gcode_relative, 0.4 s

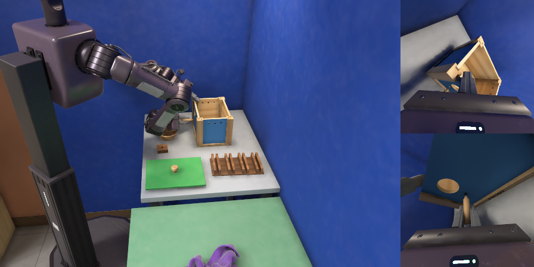R 545 -191 918, 89 -22 -39, -45 -46 -77, 13. L 602 -213 1023, 45 -63 -63, -9 -74 67, 0. Base. Camera -538 -1111 1766, 66 51 -55, 62 -79 2

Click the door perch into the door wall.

T1 G91 G1 X6.1 Y-5.6 Z0.7 A0.0 B0.0 C0.0 S0.0
T2 G91 G1 X0.0 Y0.0 Z0.0 A0.0 B0.0 C0.0 S0.1
